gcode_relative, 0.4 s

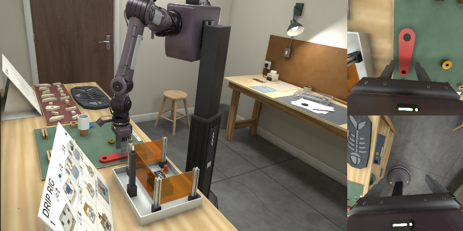R 504 -182 393, 0 0 -100, 0 -100 0, 110. L -20 582 47, 0 0 -100, 90 -44 0, 55. Base. Camera -759 1318 655, 51 -77 -39, -81 -58 8

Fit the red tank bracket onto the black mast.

T2 G91 G1 X-0.9 Y0.3 Z-7.1
